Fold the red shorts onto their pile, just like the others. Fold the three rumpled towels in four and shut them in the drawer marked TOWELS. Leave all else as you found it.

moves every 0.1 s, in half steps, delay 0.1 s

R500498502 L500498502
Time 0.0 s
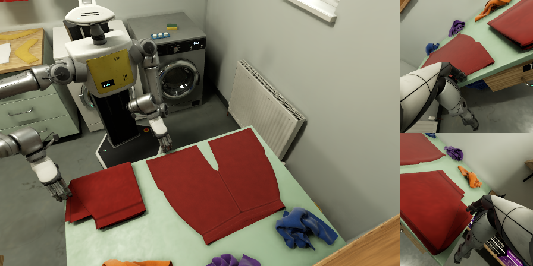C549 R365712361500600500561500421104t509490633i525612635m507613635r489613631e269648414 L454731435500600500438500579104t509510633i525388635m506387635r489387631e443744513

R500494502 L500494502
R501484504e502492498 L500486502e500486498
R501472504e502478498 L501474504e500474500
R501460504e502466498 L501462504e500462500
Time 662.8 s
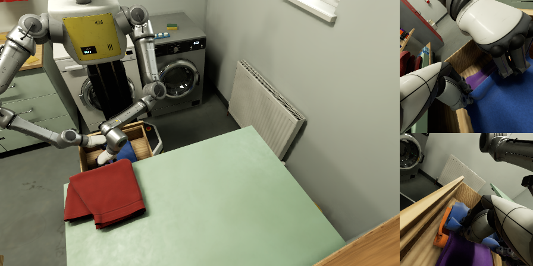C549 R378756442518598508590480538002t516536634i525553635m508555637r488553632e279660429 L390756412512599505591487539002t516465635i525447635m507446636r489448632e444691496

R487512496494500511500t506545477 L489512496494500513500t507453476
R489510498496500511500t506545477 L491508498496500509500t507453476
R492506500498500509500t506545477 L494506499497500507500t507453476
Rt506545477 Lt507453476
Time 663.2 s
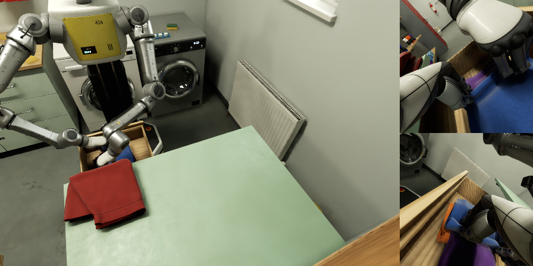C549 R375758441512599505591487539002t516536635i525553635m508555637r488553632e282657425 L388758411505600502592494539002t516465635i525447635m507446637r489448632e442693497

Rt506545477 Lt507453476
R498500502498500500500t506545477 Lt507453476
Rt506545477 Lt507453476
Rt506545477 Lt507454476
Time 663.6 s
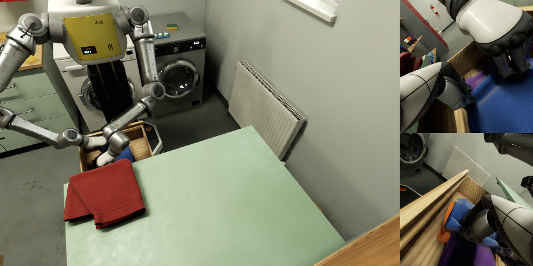C549 R375759440510599504591489539002t516536635i525553635m508555637r488553632e283655424 L387759411504600502592496539002t516465635i525447635m507446637r489448632e442693497

Rt506543479i493477488m498485492r500499499 Lt506456478i493523488m498515492r500499500
Rt503528489i497490495m498495495r500506500 Lt503471488i497510495m499504496r500493500
Rt500505498i500509500m500512500r500513500 Lt500494497i500490500m499490498r500486500
Rt499494500i500517501m502517500r500517499 Lt499505499i500483501m500485499r500483500
Rt499492500i500519501m501515499r501515499 Lt499508500i499480501m499485499
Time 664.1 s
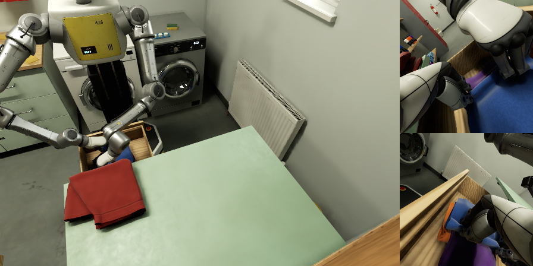C549 R375759440510599504591489539005t516537634i526556636m506558636r488558632e283655424 L387759411504600502592496539005t516464634i526444636m507441636r489442632e442693497

Rt498491500i499515498m500511498 Lt498509500i498486498m500488499r500492500
Rt499496500i498510498m500508498r500504500 Lt499507500i499496498m500496499
Rt500499500i498505498r500501500 Li500502499m500501500
Rt500501500
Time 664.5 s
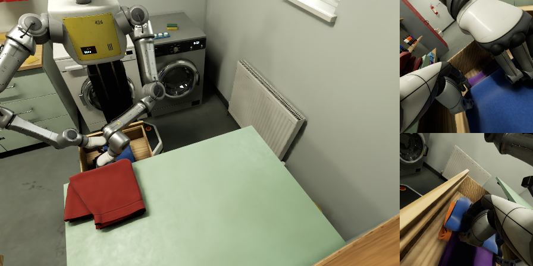C549 R374759440510599504591489539030t515529634i525575634m507574634r489573631e283655424 L387759411504600502592496539030t515471634i524425635m506426635r489428632e442693497

Ri501500500m500500501
Ri501499500m500499501 Lt500502500i500499500m500499500
Ri501498501m500498501 Lt501490498i499504499m500502499r500504500
Ri500497501m500498501 Lt502480495i499510497m500505498
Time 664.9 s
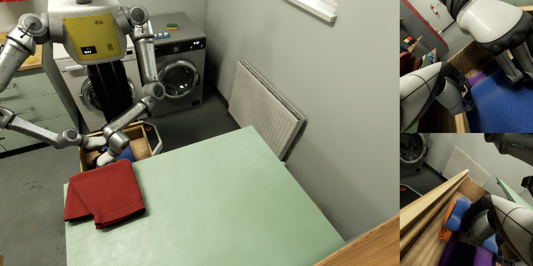C549 R374759440510599504591489539030t515529634i524576634m507575635r489573631e283655424 L387759411504600502592496539030t515474634i525427635m506428635r489428632e442693497

Rt500502500i500503501m500501501 Lt503471491i499515495m500508497
Rt501517496i500495499m500496499r500499500 Lt501479493r500502500
Rt503528490i499488496m500493497 Lt499492498i500505499m500504500r500503500
R500496502t502525491i499487497m500492498 L500496502t498501501i500501501m500501501r500504500
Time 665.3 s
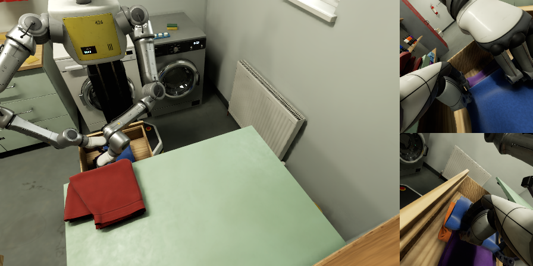C549 R375759440510599504591489539020t517538633i524574635m507573635r489572631e283655424 L387759411504600502592496539003t518454629i524437632m506434633r489432632e442693497

R500492502t500512496i499493499r500498500 L500490502t498505502i500500501m500500501
R500484502500500502500t499501500i500497500m500497499 L500484502498500502500t498506503i500500501m500500501r500504500
R500478502t498498502i500498500m500497500r500497500 L500476502t498506503i500499501
R500472502498500502500t498496502i501499500r500497500 L500472502498500502500t499505502
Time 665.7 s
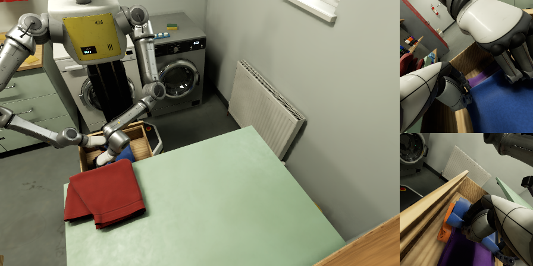C549 R374757440509599504591490539007t518547630i524570634m507571634r489570631e283654424 L387757411503600501592497539009t517460632i525436634m506434634r489437632e443693497

R500468502498500502500t498495502i500501500m500499500 L500468502r500502500
R500466502498500502500m500499500r500498500 L498468502498500502500t499504501i500497501m500498501r500496500
R500468502498500502500t499497501 L498468502t499507501i500494501m500494501r500490500
R500472502t499497501i500501501 L500472502498500502500
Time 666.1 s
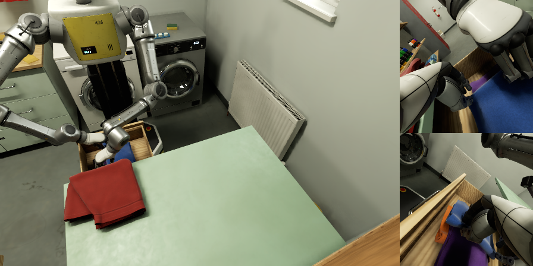C549 R374751440508600503592491539012t517541632i524571634m507569635r489568631e284647421 L387752411502600500592498539013t516464634i525435635m506434635r489438632e445693498

R500478502500500502500t499497501 L500478502i500496500
R501486504t498491501i501499501m500501500r500504500 L502484502500500502500
R502492502t498491501i501500500m500503500r500505500 Lt500501500
hold
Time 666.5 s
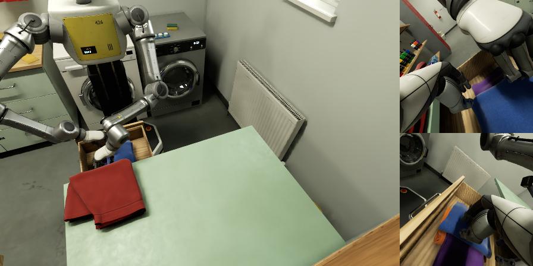C549 R374747440507600503592492539019t516535634i525571635m507569635r489569631e285642419 L387747411500600500592500539025t515470634i525429635m506429636r489428632e446692498

R500498502
hold
hold
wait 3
R500484502498500502500 L501484504
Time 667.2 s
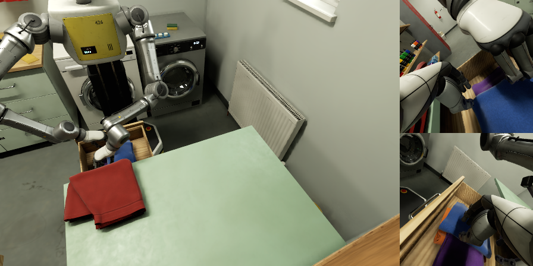C549 R374747440507600503592492539025t515530634i525572635m507572635r489572631e285642419 L387747411500600500592500539026t515470634i525429635m506429636r489428632e446692498

R498468502 L501468504
R498450500 L503450506498500502500
R496438501498500502500 L504440507e535480489
R494432501 L508434511498500502500e548470486
